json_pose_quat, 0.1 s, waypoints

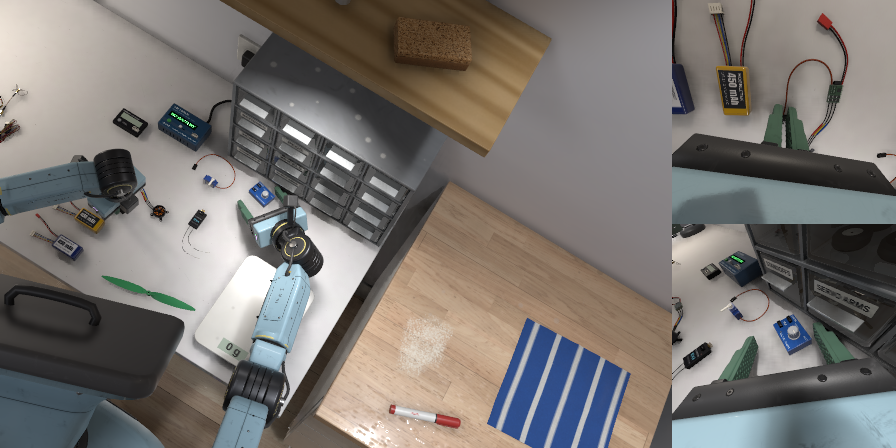R 651 31 16, 48 73 -48, 83 -55 -1, 78. L 470 271 13, 4 12 -99, 98 -18 2, 7. Camera 31 -223 1479, 41 5 -91, 49 -85 17
{"right": {"position": [0.651, 0.031, 0.016], "rotation": [0.245, -0.759, -0.405, -0.447], "gripper": 0.078}, "left": {"position": [0.470, 0.271, 0.013], "rotation": [0.033, -0.767, -0.638, -0.056], "gripper": 0.007}}

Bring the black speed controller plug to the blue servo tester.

{"right": {"position": [0.653, 0.034, 0.015], "rotation": [0.242, -0.760, -0.404, -0.448]}, "left": {"position": [0.470, 0.271, 0.016], "rotation": [0.032, -0.767, -0.639, -0.057], "gripper": 0.000}}
